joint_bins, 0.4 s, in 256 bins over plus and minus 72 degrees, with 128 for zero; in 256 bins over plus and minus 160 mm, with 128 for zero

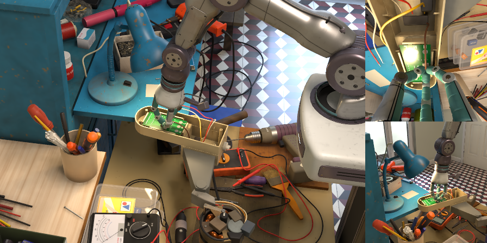R joints 13 61 100 12 -60, 459 -94 46, 13 -3 -99, 68 73 6, 2, tips 0 -9 123, 6 4 124, -6 3 123. Torso joints 686. Camera 310 1024 1103, 7 -73 -68, -99 -13 4

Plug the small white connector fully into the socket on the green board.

130 124 157 84 127 0 128 128 128 128 128 128 128 128 128 128
